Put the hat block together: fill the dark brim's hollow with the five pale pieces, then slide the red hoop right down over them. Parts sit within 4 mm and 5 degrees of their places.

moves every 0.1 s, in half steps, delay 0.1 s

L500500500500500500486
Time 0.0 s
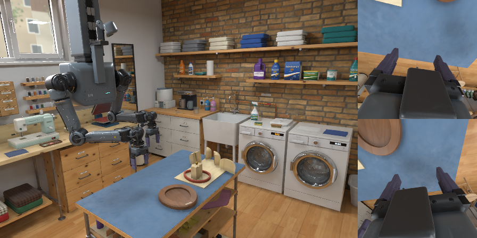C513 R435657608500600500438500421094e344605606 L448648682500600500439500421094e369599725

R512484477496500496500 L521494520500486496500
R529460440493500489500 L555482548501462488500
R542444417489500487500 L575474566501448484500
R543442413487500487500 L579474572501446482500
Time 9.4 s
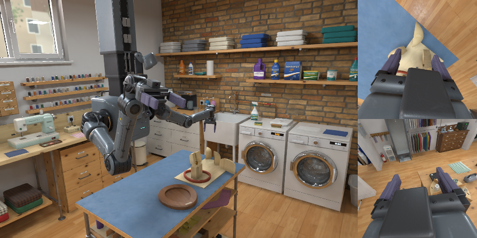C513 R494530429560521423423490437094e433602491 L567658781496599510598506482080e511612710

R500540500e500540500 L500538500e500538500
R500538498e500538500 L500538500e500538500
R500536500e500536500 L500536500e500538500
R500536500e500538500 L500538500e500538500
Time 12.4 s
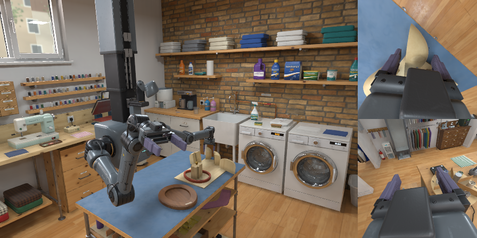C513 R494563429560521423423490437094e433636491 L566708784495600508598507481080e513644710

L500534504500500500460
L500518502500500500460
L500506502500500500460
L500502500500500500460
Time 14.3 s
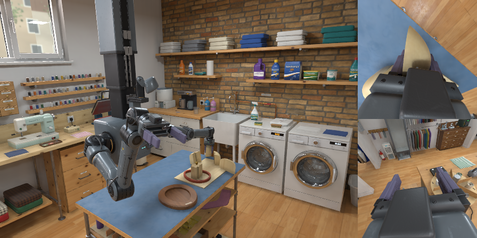C513 R493554429560521423423490437094e434625490 L565704785495600508598506481052e513634711

R502464500e500464500 L500462500e502460500
R502462502e500462500 L500460502e500462500
R500464502e500464500 L500460500e500462500
R500462500e498462500 L500462500e500462500
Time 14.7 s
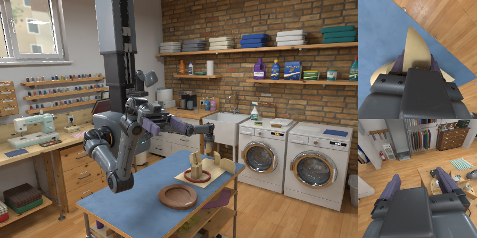C513 R494545429560521423423490437094e434617490 L565696785495600508598506481052e513625711

R500462500e500462500 L502460500e500462500
R500464500e500464500 L502462500e500462500
R500466500e500466500 L500464502e500462500
R500464500e500464500 L500462502e500464500
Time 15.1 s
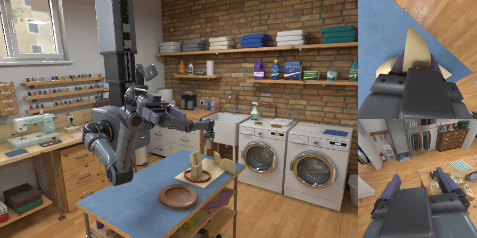C513 R494537429560521423423490437094e434609490 L565688784495600508598506481052e513617711

R500466500e500466500 L500462500e500466498
R500466500e500466500 L500464500e500464498
R500466500e498466500 L500466500e500462500
R500472500e498470502 L502470500e500458500
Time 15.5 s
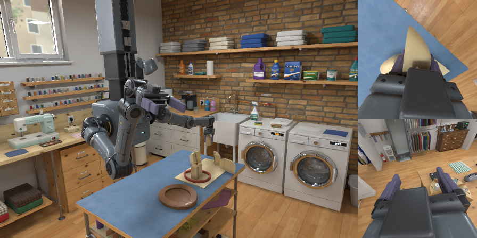C513 R493529429560521423423490437094e434601490 L565680784495600508598506481052e513609711

R500484500e496482502 L502482500e502466502
Le500484500
hold
hold
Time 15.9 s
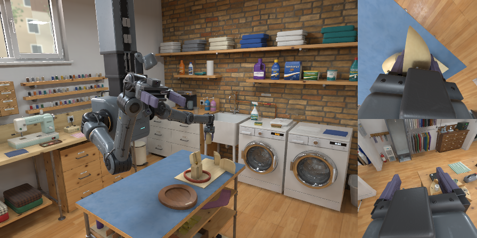C513 R494526429560521423423490437094e433599491 L565677784495600508598506481052e513604711

L500496502
hold
L501498492502500498500e499526486
L505498466502502494500e493572461
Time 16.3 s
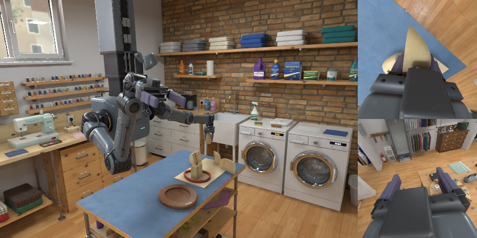C513 R493526429560521423423490437094e433598491 L565677785495600508598506481052e513607710

L506502442503504492500
L507504432505504492500
L508500420507504490500
L509500404505504488500
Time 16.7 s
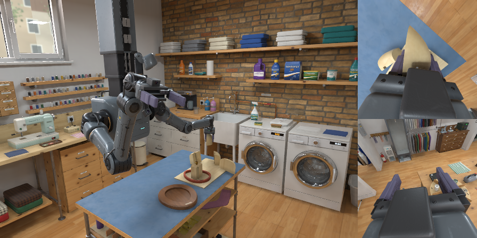C513 R493526429560521423423490437094e433598491 L567677772502599512598500479052e506628698

L508502392505506486500
L508502390505506486500
L506502392505506488500
L506500394505508488500
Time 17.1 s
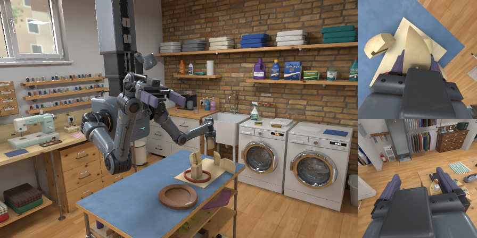C513 R493526429560521423423490437094e433598491 L568677749513598516596491475052e494643687

L502500392503508488500
L500502392503508488500
L498502392503508490500
L494502391501510492500
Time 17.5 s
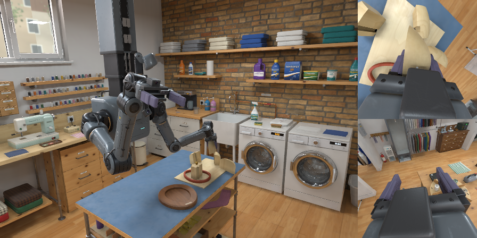C513 R493526429560521423423490437094e433598491 L568677725523596518594483469052e482651678

L488500393498510494500
L484500395496510496500
L480502394496512496500
L476502394498514496500
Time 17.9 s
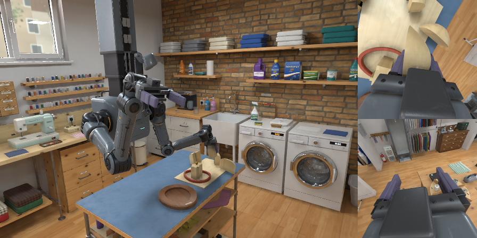C513 R493526429560521423423490437094e433598491 L565677701529595515590478462052e470654676

L470502393498514498500
L466502397496514500500
L463502399496514500500e462492521
L461502399498516500500
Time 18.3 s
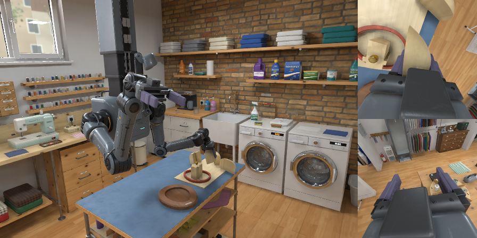C513 R493526429560521423423490437094e433598491 L557678678532594510585476453052e460653679

L455502400498518502500
L451500402498518502500
L449500402498518502500
L447502404500518504500
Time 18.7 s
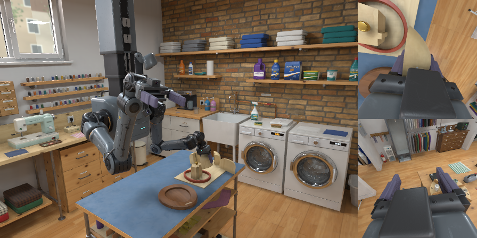C513 R493526429560521423423490437094e433598491 L547678656532595505579476443052e456650688

L443502407500518504500
L440502411502518504500
L436502411502520504500
L434500413504520504500
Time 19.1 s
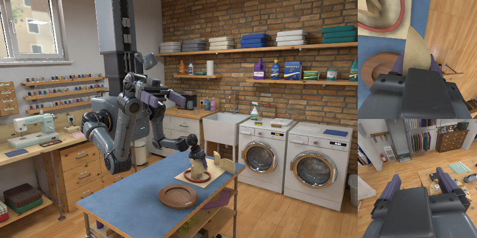C513 R493526429560521423423490437094e433598491 L534679636530595501571479433052e464643699

L430500413504520506500e579480518
L430502417506520506500e574490498
L428506420506520506500e560504476
L429514425506520506500
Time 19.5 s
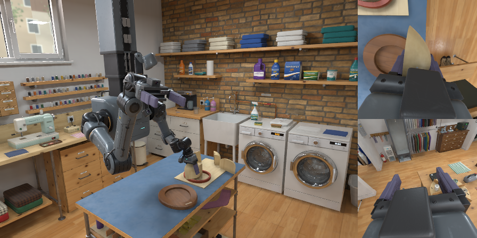C513 R494526429560521423423490437094e433598491 L518679618527596501561484422052e481641699

L437530433506518506500
L448548442508514507500
L463562459509510509500
L476570476507506509500
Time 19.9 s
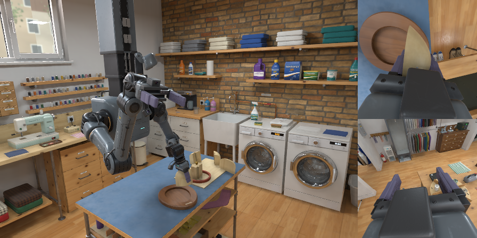C513 R493526429560521423423490437094e433598491 L505687604523597503551491415052e483646689

L485574491508502507500
L494568498508500505500
L500542500
L500514500
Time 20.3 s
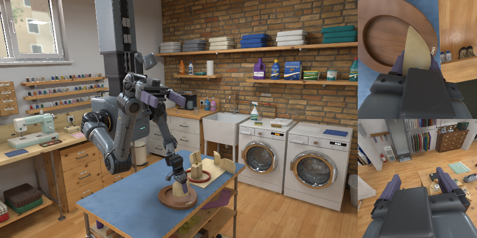C513 R493526429560521423423490437094e433598491 L502703602518598508550498414052e478649685

hold
hold
L502514496500502502500
L502528494
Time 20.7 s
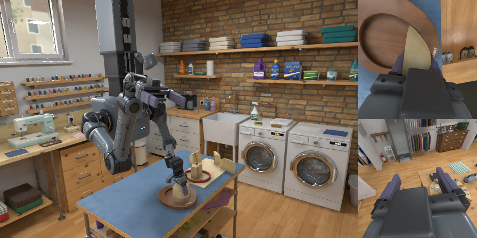C513 R493526429560521423423490437094e433598491 L502704602518598508550498414052e477649685

L500528496
L500520498
L502516500
L500516500
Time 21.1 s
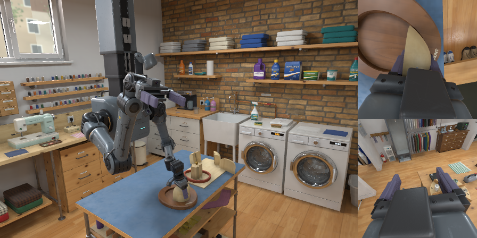C513 R493526429560521423423490437094e433598491 L503709601517598508550498413052e474650684

L498512498
hold
hold
hold
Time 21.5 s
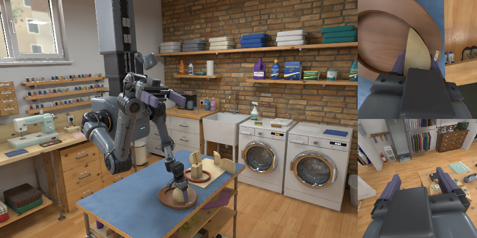C513 R494526429560521423423490437094e433598491 L503711601517598508549499413051e474651683

L498502500500498500516
L500502502500496500500
hold
hold
hold
